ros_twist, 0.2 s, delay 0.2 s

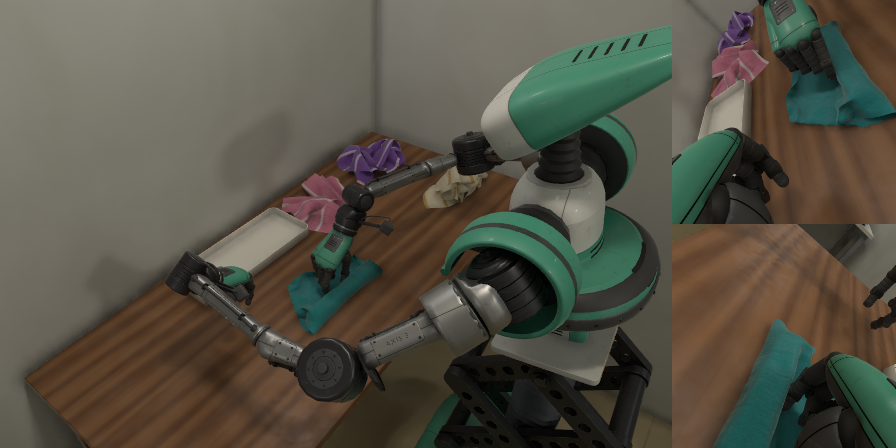R 466 88 802, 0 -1 -100, 14 99 -1, 23, tips 15 21 124, 15 74 125, 6 44 74, -10 40 66, -21 39 60. L 566 302 860, 2 -1 -100, -14 99 -1, 23, tips 15 -20 124, 15 -73 126, 6 -44 74, -10 -40 66, -22 -39 59. Base. Camera -70 814 1708, 46 -63 -62, -83 -56 -4

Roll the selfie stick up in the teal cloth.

right_twist: {linear: {x: 0.023, y: -0.007, z: 0.038}, angular: {x: 0.00, y: 0.00, z: 0.00}}
right_gripper: {position: 0.023}
right_thumb: {thumb_x: 0.000, thumb_y: 0.000, thumb_z: 0.000}
right_index: {index_x: 0.000, index_y: 0.000, index_z: 0.000}
right_middle: {middle_x: 0.000, middle_y: 0.000, middle_z: 0.000}
right_ring: {ring_x: 0.000, ring_y: 0.000, ring_z: 0.000}
right_little: {little_x: 0.000, little_y: 0.000, little_z: 0.000}
left_twist: {linear: {x: -0.003, y: -0.079, z: -0.001}, angular: {x: 0.00, y: 0.00, z: -0.16}}
left_gripper: {position: 0.023}
left_thumb: {thumb_x: 0.000, thumb_y: 0.000, thumb_z: 0.000}
left_index: {index_x: 0.000, index_y: 0.000, index_z: 0.000}
left_middle: {middle_x: 0.000, middle_y: 0.000, middle_z: 0.000}
left_ring: {ring_x: 0.000, ring_y: 0.000, ring_z: 0.000}
left_little: {little_x: 0.000, little_y: 0.000, little_z: 0.000}
cmd_vel: {linear: {x: 0.000, y: 0.000}, angular: {z: 0.00}}
